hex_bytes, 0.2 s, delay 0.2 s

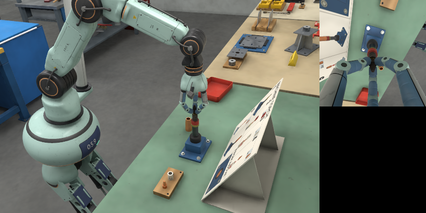R 73 609 885, -1 100 0, -74 -1 67, 9, tips 0 -13 146, 11 7 145, -11 7 146. Base. Camera 803, -5 55 83, 100 9 0

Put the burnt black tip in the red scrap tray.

8008007F87FF8007EEFFF8007CC82182B81F82B7CC80D820800800800
